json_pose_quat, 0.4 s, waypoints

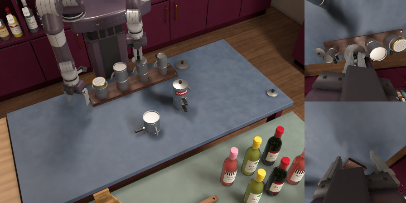R 352 -311 911, 1 0 -100, -71 -71 -1, 87. L 335 31 1038, 0 1 -100, -35 -94 -1, 13. Base. Camera 1462 -378 1972, -64 26 -73, 43 90 -5
{"right": {"position": [0.352, -0.311, 0.911], "rotation": [0.003, -0.924, 0.383, -0.002], "gripper": 0.087}, "left": {"position": [0.335, 0.031, 1.038], "rotation": [0.004, -0.984, 0.179, 0.000], "gripper": 0.013}, "base": [0.000, 0.000, 0.000]}

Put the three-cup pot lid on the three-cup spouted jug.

{"left": {"position": [0.327, -0.035, 1.032], "rotation": [0.000, -0.985, 0.175, -0.001], "gripper": 0.000}}
